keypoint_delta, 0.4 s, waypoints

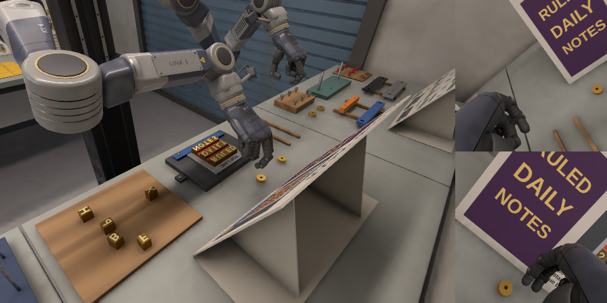R 80 384 504, 2 100 -2, 75 -3 -67, 31, tips 15 24 124, 24 69 126, 6 69 125, -10 40 66, -22 39 60. L 187 286 757, -1 100 0, -74 -1 67, 18, tips 17 -24 106, 17 -70 107, 6 -43 75, -10 -41 66, -21 -39 60. Base. Camera 1305, 3 59 81, 100 -5 0

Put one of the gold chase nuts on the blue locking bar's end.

R526530500497501502504500496t499500500i500500500m500501500r500500500l500499500 L505497502502500501502499501t500500500i500500500m500500500r500500500l500500500 B500500500
